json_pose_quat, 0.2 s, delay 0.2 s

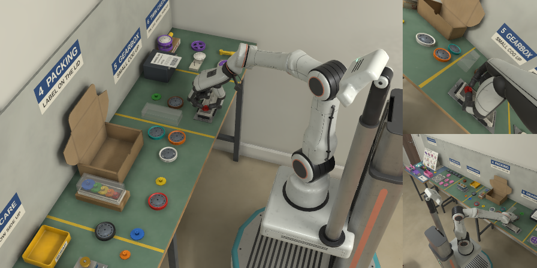R 514 -183 29, 5 2 -100, 98 21 5, 8, tips 24 45 155, 25 86 157, 9 64 89, -14 60 80, -31 60 72. Base. Camera 43 1178 1380, 23 -65 -72, -94 -33 -1
{"arm": {"position": [0.514, -0.183, 0.029], "rotation": [0.012, 0.628, 0.777, 0.022], "gripper": 0.008, "thumb": [0.024, 0.045, 0.155], "index": [0.025, 0.086, 0.157], "middle": [0.009, 0.064, 0.089], "ring": [-0.014, 0.060, 0.080], "little": [-0.031, 0.060, 0.072]}, "base": [0.000, 0.000, 0.000]}

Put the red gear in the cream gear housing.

{"arm": {"position": [0.514, -0.183, 0.023], "rotation": [0.013, 0.629, 0.777, 0.022], "gripper": 0.000, "thumb": [0.025, 0.057, 0.150], "index": [0.027, 0.075, 0.152], "ring": [-0.014, 0.061, 0.079]}}
